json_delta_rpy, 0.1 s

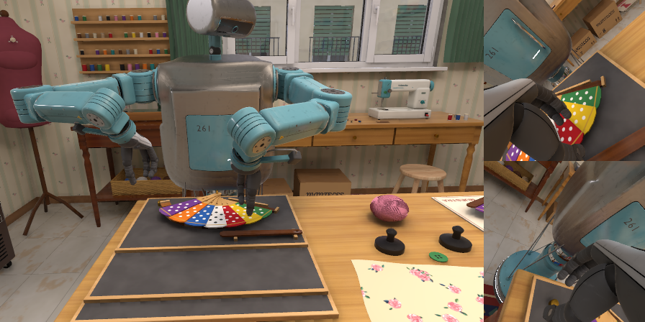R 339 -203 103, 0 -1 -100, -91 41 0, 42, tips 15 18 125, 21 75 126, 4 75 126. L 476 80 76, -1 -3 -100, 99 11 -1, 41, tips 15 -19 124, 22 -74 125, 4 -75 125. Base. Camera 1112 49 385, -95 3 -30, 3 100 -1

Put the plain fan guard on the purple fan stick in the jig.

{"left": {"position": {"x": 8.6, "y": 9.2, "z": -4.7}, "rotation": {"roll": 0.2, "pitch": -0.1, "yaw": -1.5}}}
